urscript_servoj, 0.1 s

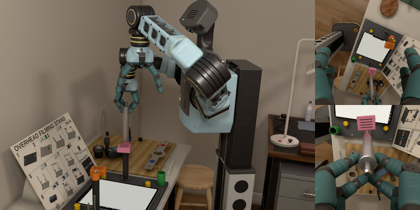R joints 95 45 -77 129 -77 100 -79, 334 -114 330, 0 0 -100, 97 -26 0, 17, tips 18 -17 130, 19 17 130, -19 6 126, -19 -4 126. L joints 153 61 -107 116 -45 111 59, 312 235 512, 0 0 -100, 100 0 0, 112, tips 19 66 131, 19 -66 131, -19 -66 131, -19 66 131. Torso joints 740. Base. Camera 400 1413 820, -12 -95 -29, -99 11 4
servoj([1.6513, 0.7804, -1.3490, 2.2571, -1.3504, 1.7510, -1.3800]) # right
rq_move(216) # right
set_thumb([0.018, -0.017, 0.130]) # right
set_index([0.019, 0.017, 0.130]) # right
set_middle([-0.019, 0.006, 0.126]) # right
set_ring([-0.019, -0.004, 0.126]) # right
servoj([2.6715, 1.0586, -1.8716, 2.0167, -0.7886, 1.9372, 1.0274]) # left
rq_move(0) # left
set_thumb([0.019, 0.066, 0.131]) # left
set_index([0.019, -0.066, 0.131]) # left
set_middle([-0.019, -0.066, 0.131]) # left
set_ring([-0.019, 0.066, 0.131]) # left
set_torso([0.740])
set_base([0.000, 0.000, 0.0000])

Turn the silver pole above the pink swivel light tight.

servoj([1.7098, 0.7781, -1.3929, 2.2844, -1.3202, 1.7096, -0.7657]) # right
rq_move(249) # right
set_thumb([0.018, 0.011, 0.115]) # right
set_index([0.019, -0.024, 0.103]) # right
set_middle([-0.019, -0.021, 0.107]) # right
set_ring([-0.019, 0.022, 0.107]) # right
servoj([2.6729, 1.0583, -1.8707, 2.0151, -0.7873, 1.9390, 1.0272]) # left
set_base([0.000, 0.000, -0.0003])
